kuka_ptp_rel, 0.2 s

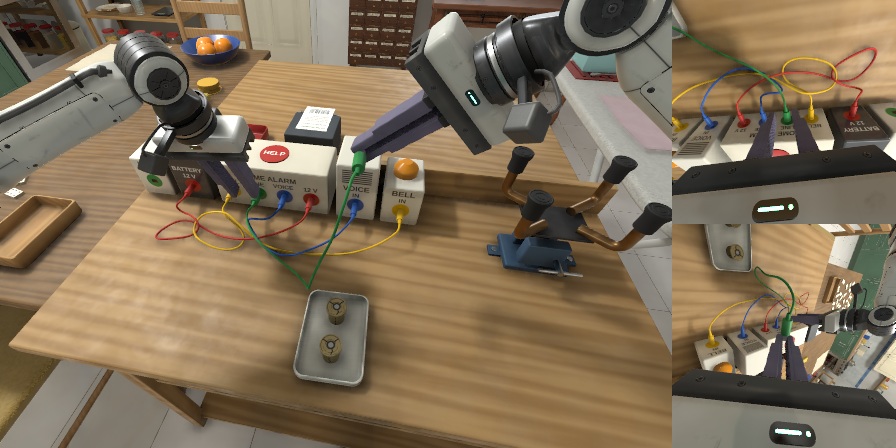R joints 75 26 -54 97 86 -74 69, 515 40 244, 20 69 -70, 0 71 70, 7. L joints 68 50 -61 97 69 -86 43, 563 262 96, 32 -9 -94, -1 100 -9, 29. Torso joints 319. Base. Head 10 47. Camera 148 14 487, 67 12 -73, 18 -98 0

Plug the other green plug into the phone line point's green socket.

R: PTP_REL {A1 2.56, A2 -7.27, A3 -2.29, A4 -4.31, A5 -3.51, A6 0.86, A7 3.41}
R: GRIP(0.0)
L: PTP_REL {A1 -0.46, A2 7.13, A3 4.73, A4 4.47, A5 9.58, A6 1.39, A7 -0.69}
